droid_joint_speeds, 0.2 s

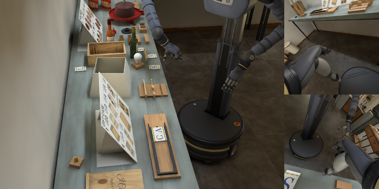R joints 46 54 -85 103 -82 61 89, 322 -188 892, 0 1 -100, -59 81 1, 63, tips 15 -6 124, 15 100 125, 6 44 74, -10 40 66, -22 39 59. L joints -47 21 -20 108 -29 -19 65, 184 149 773, 5 -31 -95, -99 -11 -1, 96, tips 15 12 123, 21 -106 124, 4 -106 125, -12 -107 122, -28 -104 102. Torso joints 861. Base. Camera 1817 768 1960, -62 -50 -61, -63 78 0

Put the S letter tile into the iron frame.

[-0.01, 0.06, -0.01, 0.10, -0.04, -0.04, 0.03, 0.34, 0.000, 0.000, 0.000, 0.000, 0.000, 0.000, 0.000, 0.000, 0.000, 0.000, 0.000, 0.000, 0.000, 0.000, 0.000, -0.07, -0.05, 0.04, 0.01, -0.07, 0.06, 0.00, 0.00, 0.000, 0.000, 0.000, 0.000, 0.000, 0.000, 0.000, 0.000, 0.000, 0.000, 0.000, 0.000, 0.000, 0.000, 0.000, 0.000, 0.004, 0.000, 0.01]
